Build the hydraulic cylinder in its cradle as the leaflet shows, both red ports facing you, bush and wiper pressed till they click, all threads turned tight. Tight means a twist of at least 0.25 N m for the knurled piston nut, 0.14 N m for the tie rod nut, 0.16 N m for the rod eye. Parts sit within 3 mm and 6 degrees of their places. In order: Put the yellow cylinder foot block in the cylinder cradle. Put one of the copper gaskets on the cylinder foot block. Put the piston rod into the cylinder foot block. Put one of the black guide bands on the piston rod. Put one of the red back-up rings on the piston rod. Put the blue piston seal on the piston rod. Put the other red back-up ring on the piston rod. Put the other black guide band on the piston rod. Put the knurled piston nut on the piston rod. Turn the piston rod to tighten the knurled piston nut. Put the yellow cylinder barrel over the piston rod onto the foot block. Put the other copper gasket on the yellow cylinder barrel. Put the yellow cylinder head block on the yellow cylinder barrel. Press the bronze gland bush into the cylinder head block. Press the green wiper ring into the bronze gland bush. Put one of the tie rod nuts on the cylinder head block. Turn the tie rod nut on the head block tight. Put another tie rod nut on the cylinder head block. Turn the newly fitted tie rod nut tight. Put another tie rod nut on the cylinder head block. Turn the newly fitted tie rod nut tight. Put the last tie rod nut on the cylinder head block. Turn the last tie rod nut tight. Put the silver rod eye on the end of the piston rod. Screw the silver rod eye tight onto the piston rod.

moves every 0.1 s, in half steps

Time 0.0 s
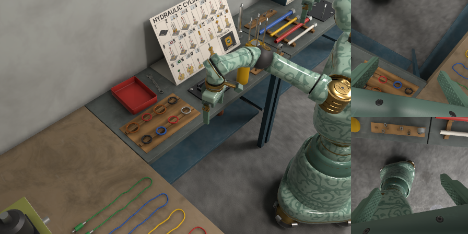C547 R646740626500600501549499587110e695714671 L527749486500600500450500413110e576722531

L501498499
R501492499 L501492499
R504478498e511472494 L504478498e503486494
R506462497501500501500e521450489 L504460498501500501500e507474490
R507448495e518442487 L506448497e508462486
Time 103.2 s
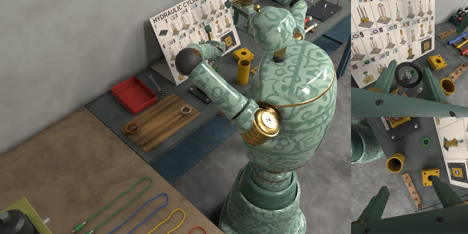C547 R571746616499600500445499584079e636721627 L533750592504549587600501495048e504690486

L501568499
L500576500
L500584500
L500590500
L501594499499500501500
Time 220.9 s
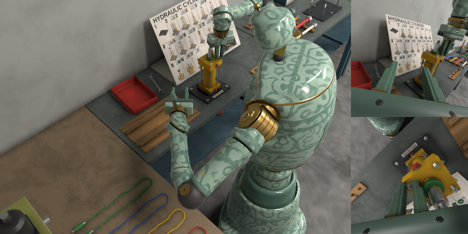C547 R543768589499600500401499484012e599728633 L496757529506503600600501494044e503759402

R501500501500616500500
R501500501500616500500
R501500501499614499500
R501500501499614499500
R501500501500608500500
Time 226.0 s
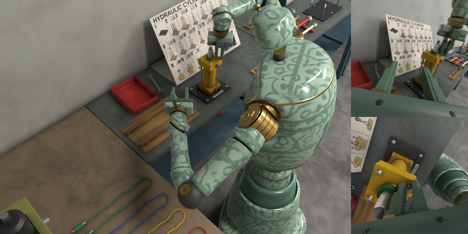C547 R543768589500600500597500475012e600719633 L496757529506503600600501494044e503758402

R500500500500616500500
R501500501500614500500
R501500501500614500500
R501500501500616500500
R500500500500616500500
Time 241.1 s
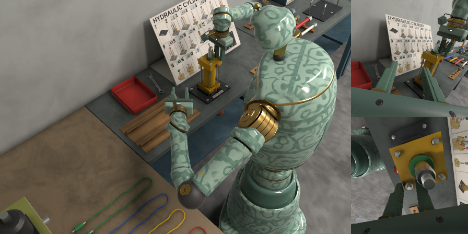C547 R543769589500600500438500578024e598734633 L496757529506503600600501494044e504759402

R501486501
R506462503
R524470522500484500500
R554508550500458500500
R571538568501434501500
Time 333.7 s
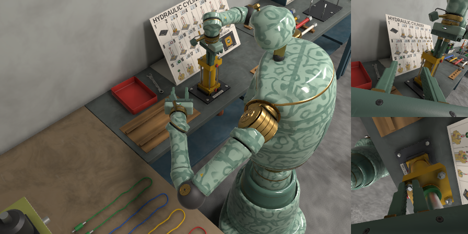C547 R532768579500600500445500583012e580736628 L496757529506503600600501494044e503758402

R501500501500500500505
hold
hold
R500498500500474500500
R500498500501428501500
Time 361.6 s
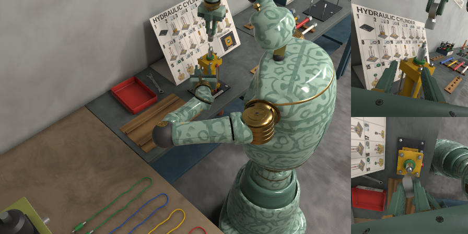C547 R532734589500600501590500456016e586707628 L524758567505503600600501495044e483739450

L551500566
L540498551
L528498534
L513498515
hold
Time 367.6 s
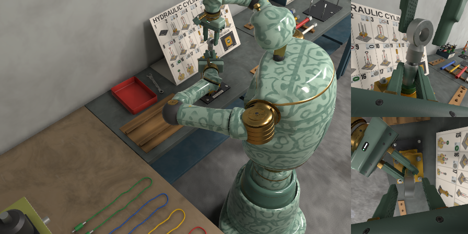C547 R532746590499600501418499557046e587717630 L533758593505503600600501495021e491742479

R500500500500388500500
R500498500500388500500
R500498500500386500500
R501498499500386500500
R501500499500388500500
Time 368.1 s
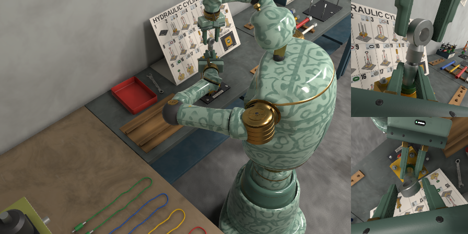C547 R532746590500600500411500455046e589711630 L533758593505503600600501495021e491742479

R499500499500388500500
R499500499500388500500
R500498500500386500500
R500498500500386500500
R500500500499388501500
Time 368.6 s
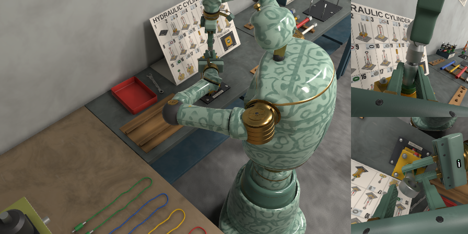C547 R532746590501600501496501400046e590707629 L533758593505503600600501495021e491742479

R500500500499388501500
R500500500500386500500
R500498497501386501500
R500498497500388500500
R500500500500388500500
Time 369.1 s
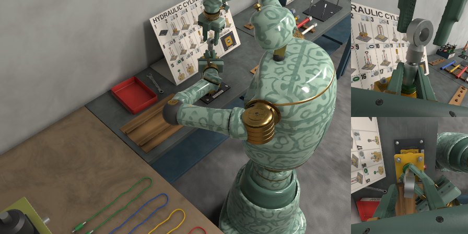C547 R532746589500600501586501449046e591703629 L533758593505503600600501495021e491742479

R500500500500386500500
R503500500500386500500
R500498500500388500500
R500500500500396500500
R500500500500434500500
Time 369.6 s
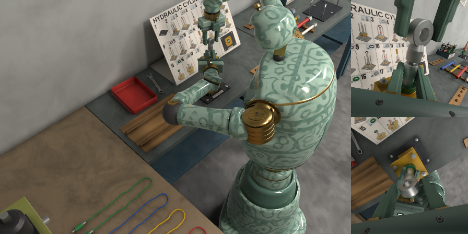C547 R532746590499600501588500548046e592701628 L533758593505503600600501495021e491742479

R500500500500476500460
R500498500500496500460
R501498499500500500460
R501498499500502500490
R501498499500510500490
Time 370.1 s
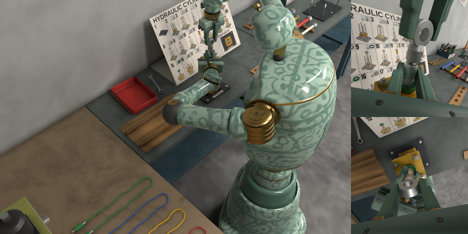C547 R532746590499600501582500558035e593701628 L533758593505503600600501495021e491742479

R501498499500548500490
R500498500500590500500
R500498500500610500500
R500498500500614500500
R500498500500614500500
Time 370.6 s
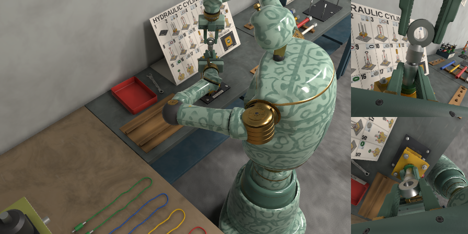C547 R532746590500600502599500483035e592703629 L533758593505503600600501494021e491742479

R500498500500612500500
R500498500500612500500
R500498500500614500500
R500498500499614501500
R500498500499614501500e499510501
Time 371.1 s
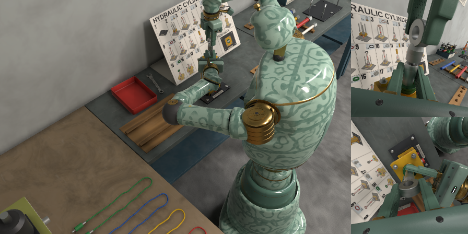C547 R532746590501600501533501405035e590706629 L533758593505503600600501494021e491742479

R500498500500612500500
R500498500500614500500
R500498500500614500500
R500498500500614500500
R500498500501614501500
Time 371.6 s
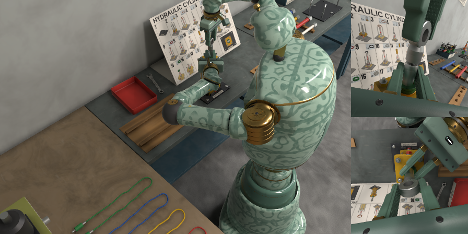C547 R532746590500600500433500426035e589710630 L533758593505503600600501494021e491742479

R500498500501612501500
R500498500500612500500
R500498500499614501500
R500498500500614503500
R500500500501614501500
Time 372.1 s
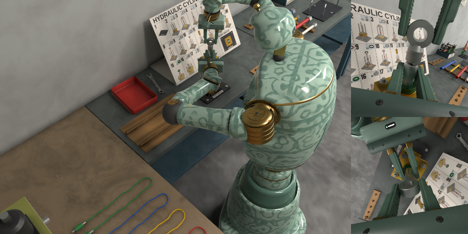C547 R532746590500600500403500524035e588715630 L533758593506503600600501494021e491742479

R500500500500612500500
R501500501499604501500
R501498501500566503500
R501498501500524500500
hold
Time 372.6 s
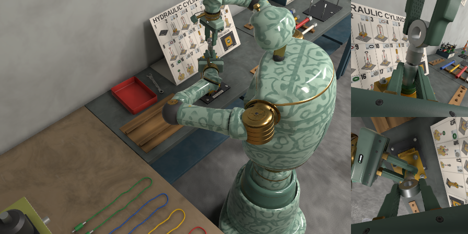C547 R532746590499600500443499582035e586718630 L533758593506503600600501494021e491742479

hold
R500498500500500500511
hold
hold
hold
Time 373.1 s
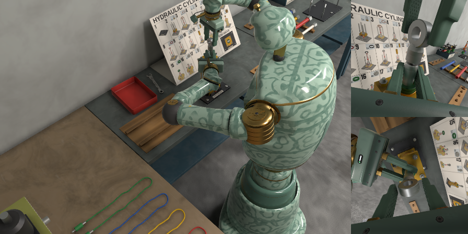C547 R532746590499600500443499582046e586718630 L533758593505503600600501494021e491742479

R501500499501472499500
R501500499501428499500
R500500500500398500500
R500500500500388500500
R500500500500386500500
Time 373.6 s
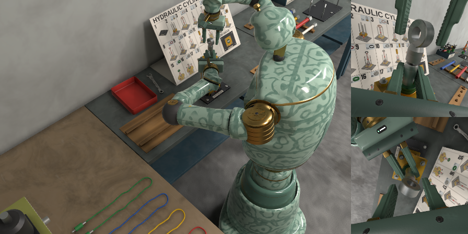C547 R532746590500600501402500518046e588714630 L533758593505503600600501495021e491742479

R500498500500386500500
R500498500500388500500
R500500500500388500500
R500500500500386500500
R499498499500386500500
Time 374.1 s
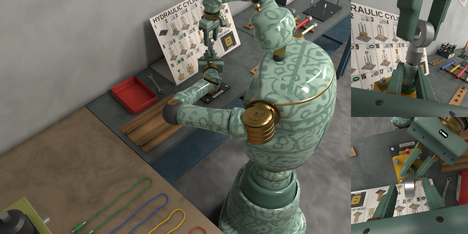C547 R532746590500600501437501422046e589710630 L533758593505503600600501495021e491742479

R499498499500388500500
R500500500500388500500
R501500499499386501500
R501498499500386500500
R500498500500388500500
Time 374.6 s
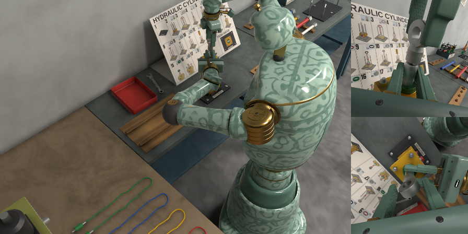C547 R532746590500600501538501408046e591706629 L533758593505503600600501495021e491742479

R499500499500388500500
R500500500500388500500
R501500499500386500500
R501498499500386500500
R500500500500388500500
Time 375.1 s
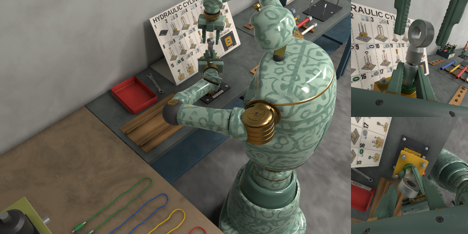C547 R532746590500600502599500489046e592703629 L533758593505503600600501495021e491742479

R500498500500388500500
R501498499500386500500
R500500500500412500500
R500500500500458500500
R500500500500490500460
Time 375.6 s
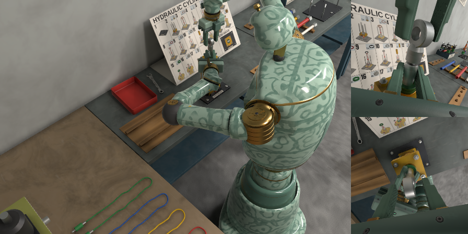C547 R532746590499600501582500558046e593701628 L533758593505503600600501495021e491742479

R500500500500500500460
R500500500500502500462
hold
R500498500500500500500
hold
R500498500500526500500
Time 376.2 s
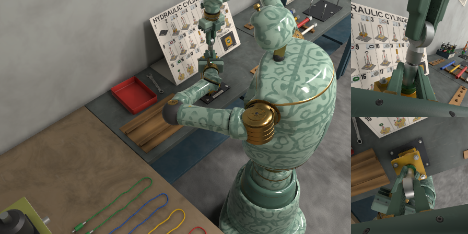C547 R532746590499600501583500555016e593701628 L533758593505503600600501495021e491742479

R500498500500570500500
R499498499500602500500
R500498500500612500500
R500498500500614500500
R500498500500614500500
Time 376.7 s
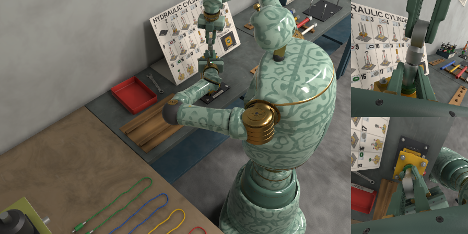C547 R532746590500600502593500463016e591703629 L533758593505503600600501495021e491742479

R500498500500612500500
R500498500500614500500
R500498500499614501500
R500498500500612503500
R500498500501614501500
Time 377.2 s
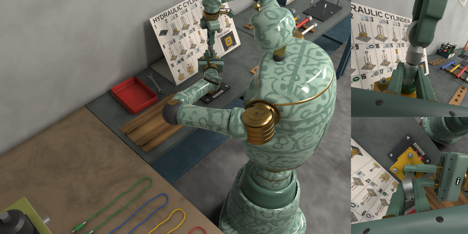C547 R532746590501600501512500401016e590707629 L533758593506503600600501494021e491742479

R500498500501614501500
R500498500501612501500e499508501
R500498500501612501500
R500498500501614501500
R500498500501614501500
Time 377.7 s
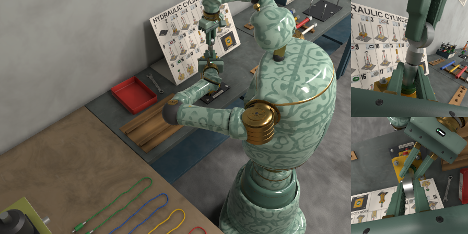C547 R532747590500600500419500442016e589710630 L533758593506503600600501494021e491742479

R500498500501614501500
R500498500501614501500
R500498500501612501500
R500498500501612501500
R500498500501614501500
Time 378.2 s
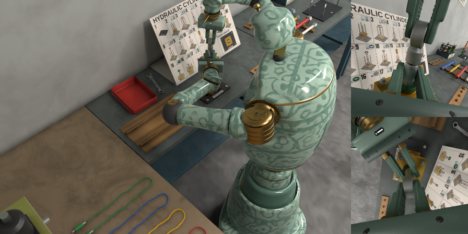C547 R532747590499600500410500544016e588715630 L533758593506503600600501494021e491742479

R500498500501614501500
R500498500501588501500
R500498500501542501500
R500498500501510501530
hold
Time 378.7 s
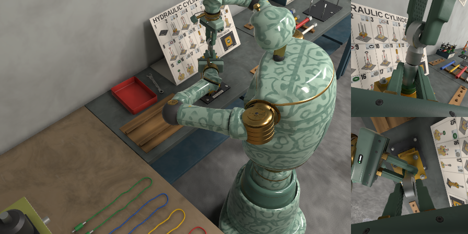C547 R532746590499600500443499582040e586718630 L533758593506503600600501494021e491742479

hold
hold
R500500500501474499500
R500500500501428499500
R500500500500398500500
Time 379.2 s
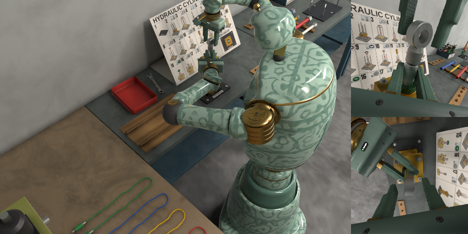C547 R532747590499600501418499557046e587716630 L533758593505503600600501495021e491742479

R500500500500388500500
R500498500500388500500
R500498500500388500500
R501498499500388500500
R501500499500386500500
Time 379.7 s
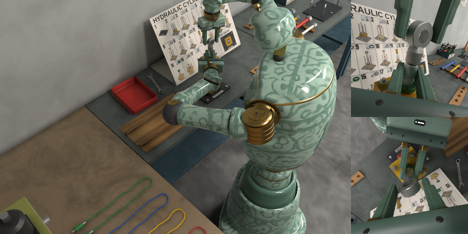C547 R532746590500600500410500456046e589711630 L533758593505503600600501495021e491742479

R500500500500386500500
R499500499500386500500
R499498499500388500500
R500498500500388500500
R500500500500388500500
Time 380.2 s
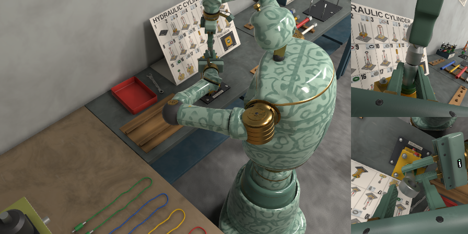C547 R532746590500600501496501400046e590707630 L533758593505503600600501495021e491742479

R501500499500386500500
R501498499500386500500
R500498500500386500500
R499498499500388500500
R499500499500388500500
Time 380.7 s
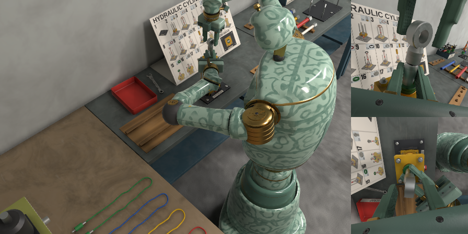C547 R532746590500600502586501448046e591704629 L533758593505503600600501495021e491742479

R501500499500386500500
R501500499500386500500
R500498500500388500500
R500498500500388500500
R500500500500412500500
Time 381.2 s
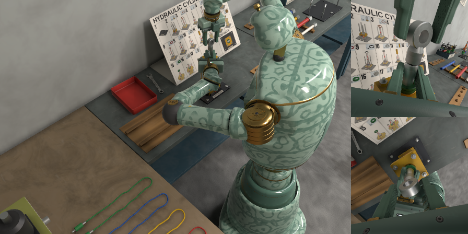C547 R532746590499600502587500548046e592701628 L533758593505503600600501495021e491742479

R500500500500458500500
hold
hold
R501500499500500500460
R501500499500500500460
R500498500500500500460
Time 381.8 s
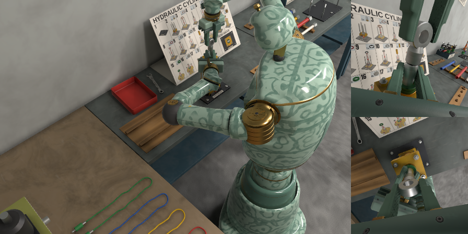C547 R532747590499600502582500557035e593701628 L533758593505503600600501495021e491742479

R500498500500500500490
R500498500500508500490
R500498500500548500490
R500498500500590500500
R500498500500610500500
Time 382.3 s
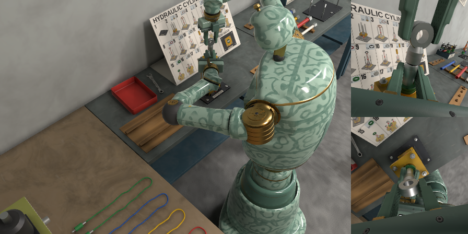C547 R532747589499600502597500526035e592702629 L533758593505503600600501495021e491742479

R500498500500614500500
R500498500500614500500
R500498500500612500500
R500498500499612501500
R500498500499614501500
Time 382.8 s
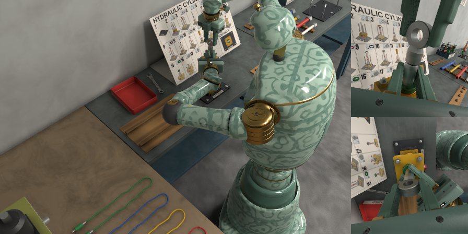C547 R532747590500600501569501428035e591705629 L533758593505503600600501495021e491742479

R500498500500614500500
R500498500500612500500
R500498500500612500500e500508503
R501498501500614500500
R501498501500614500500
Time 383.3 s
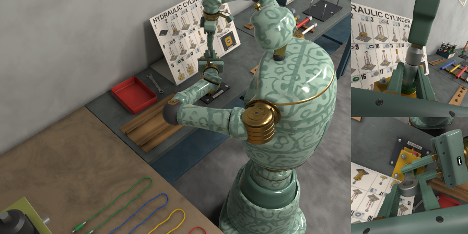C547 R532747590500600500470501405035e590708630 L533758593506503600600501494021e491742479

R500498500500614500500
R501498499501614501500
R501498499501612501500
R501498499500612500500
R500498500499614501500
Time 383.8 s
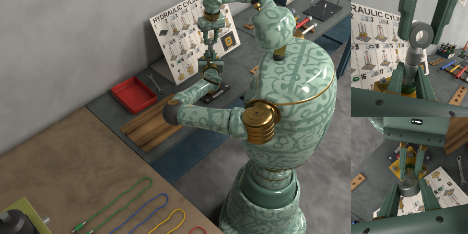C547 R532747590500600501402500481035e589712630 L533758593506503600600501494021e491742479

R500498500499614501500
R500498500500612500500
R500498500500612500500
R500498500501606501500
R500498500501566501500
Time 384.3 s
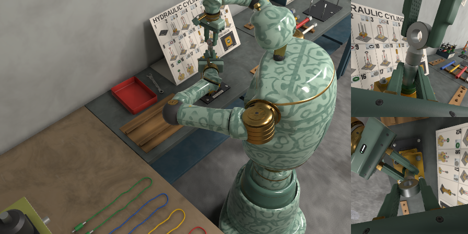C547 R532747590500600501435499576035e587717630 L533758593506503600600501494021e491742479

R500498500500524503511
hold
hold
hold
R500500500501490499500
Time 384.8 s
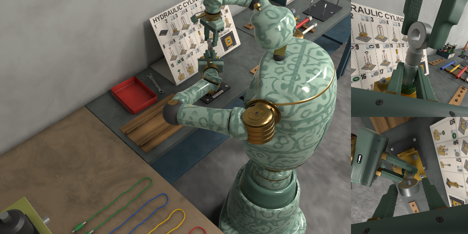C547 R532747590498600501443498582046e587718630 L533758593505503600600501494021e491742479

R500500500501452499500
R499500499500410500500
R500500500500390500500
R500498500500388500500
R501498499500388500500
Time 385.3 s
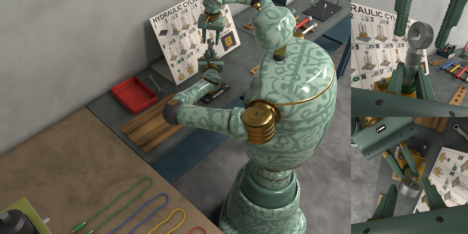C547 R532747590499600501402499518046e588714630 L533758593505503600600501495021e491742479

R500500497500386500500
R499500499500386500500
R500498500500386500500
R500498500500388500500
R500500500500388500500
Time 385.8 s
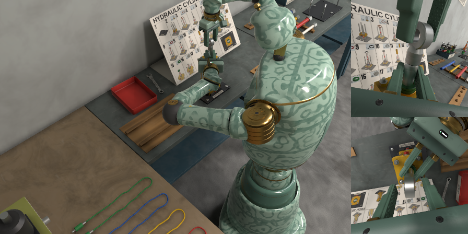C547 R532747590500600500437500423046e590709630 L533758593505503600600501495021e491742479

R500500500500386500500
R500498500500386500500
R499498499500388500500
R500498497500388500500
R501500499500386500500
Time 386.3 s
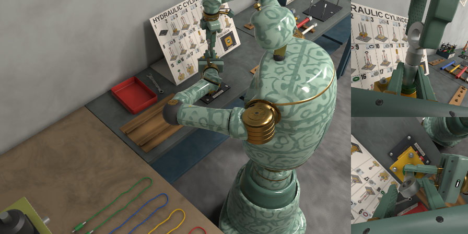C547 R532747590501600501538501407046e591705629 L533758593505503600600501495021e491742479

R501500499500386500500
R500500500500388500500
R500498500500388500500
R500498500500386500500
R500500500500386500500
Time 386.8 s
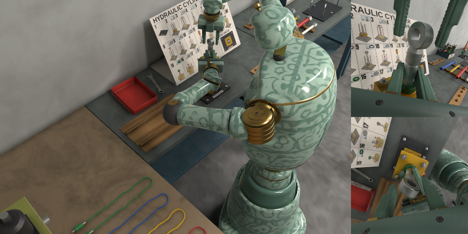C547 R532747590500600502599500489046e592702629 L533758593505503600600501495021e491742479

R501500499500388500500
R501498499500394500500
R500498500500434500500
R500500500500478500460
R500500500500498500460
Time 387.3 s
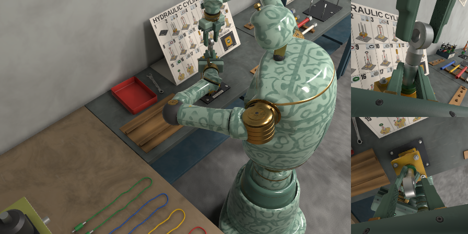C547 R532747590499600502582500557029e593701628 L533758593505503600600501495021e491742479

R500500500500500500471
hold
R500500500500508500500
R500500500500548500500
R500500500500590500500
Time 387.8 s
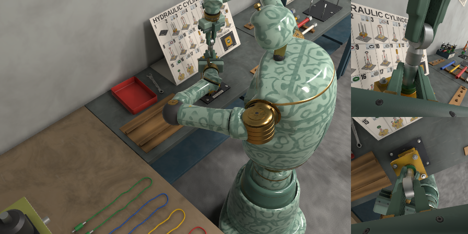C547 R532747590499600502590500544016e593701628 L533758593505503600600501495021e491742479

R500500500500610500500
R500500500500614500500
R500500500499614501500
R500500500499612501500
R500500500499612501500
